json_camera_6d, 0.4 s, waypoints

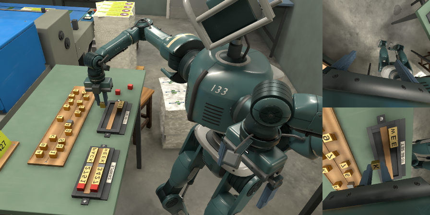R -265 -22 1114, 2 79 62, 100 2 -6, 23. L 173 156 535, -4 78 62, -50 -55 67, 110. Base. Camera 1639, 4 -79 -62
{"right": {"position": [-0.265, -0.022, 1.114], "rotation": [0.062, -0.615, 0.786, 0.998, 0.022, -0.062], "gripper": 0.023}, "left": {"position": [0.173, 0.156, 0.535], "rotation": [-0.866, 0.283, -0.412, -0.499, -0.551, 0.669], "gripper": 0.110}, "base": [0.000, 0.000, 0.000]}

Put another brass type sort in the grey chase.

{"right": {"position": [-0.200, -0.007, 1.135], "rotation": [0.062, -0.614, 0.787, 0.996, -0.008, -0.085], "gripper": 0.013}, "left": {"position": [0.173, 0.156, 0.534], "rotation": [-0.866, 0.282, -0.413, -0.498, -0.551, 0.669], "gripper": 0.110}, "base": [0.000, 0.000, 0.000]}
